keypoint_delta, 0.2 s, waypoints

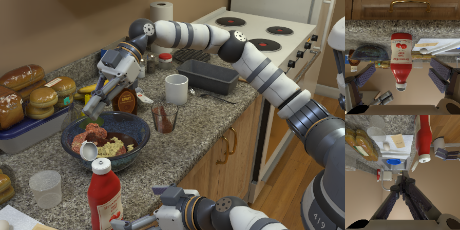R -177 413 703, -47 52 -71, 83 -1 -55, 0. L -71 566 556, -76 42 49, -54 1 -84, 120. Camera 685, 0 52 86, 100 -1 0

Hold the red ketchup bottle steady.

R498505499494494500502494496 L495507502496489504500493502
